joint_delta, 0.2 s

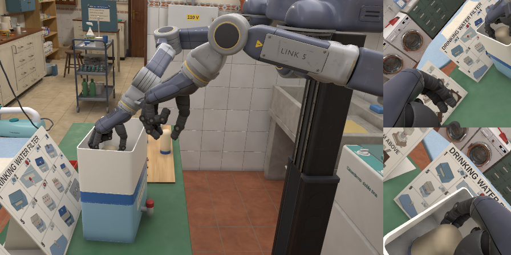R joints 12 79 -105 81 45 -57 71, 543 41 283, 0 0 -100, 96 28 0, 43, tips 15 19 124, 24 76 125, 6 76 125, -10 40 62, -21 39 56. L joints 98 93 -77 118 98 -63 1, 391 325 470, 0 -1 -100, -94 35 0, 20, tips 15 -30 124, 24 -65 126, 6 -65 126, -10 -40 66, -21 -39 59. Torso joints 820. Base. Camera 418 972 740, -11 -92 -37, -99 10 6

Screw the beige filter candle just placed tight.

R411480534448465305741485t502516497i499491498m500490497r500500497l500500499 L500499499501499501500501t500500500i500500500m500500500l500500500 B500500500
